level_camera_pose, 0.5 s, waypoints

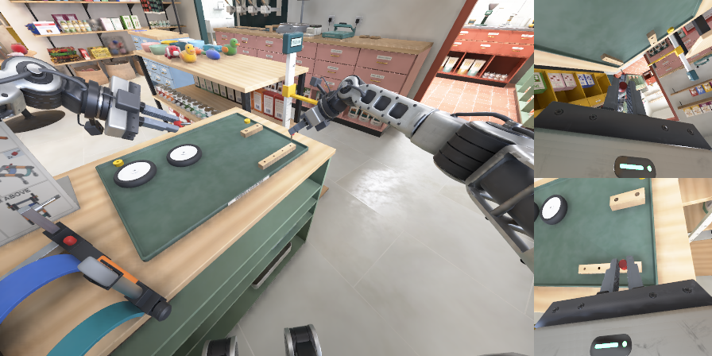R 92 309 568, -62 71 34, 57 11 82, 14. L -232 211 418, 68 57 47, -10 -57 82, 15. Base. Head -7 43. Camera 405, 0 69 73, 100 0 0
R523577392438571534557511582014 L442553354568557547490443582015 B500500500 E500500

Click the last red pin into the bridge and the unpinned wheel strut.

R525578382435570530574550544000 L442553355567557547490443582000
